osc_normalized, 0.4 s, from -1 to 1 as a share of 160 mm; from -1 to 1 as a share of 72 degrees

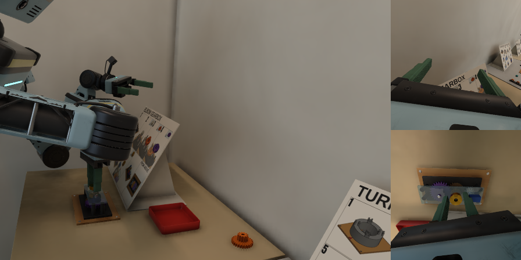R 356 49 69, 0 0 -100, -39 92 0, 33. L 516 264 348, 84 -53 -6, -54 -82 -18, 110. Base. Camera 367 -894 428, 29 94 -19, 96 -28 7

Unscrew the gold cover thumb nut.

[0.001, -0.004, 0.002, -0.002, -0.002, -0.674, 0.40, 0.000, 0.000, 0.000, 0.000, 0.000, 0.000, -1.00, 0.000, 0.000, 0.000]
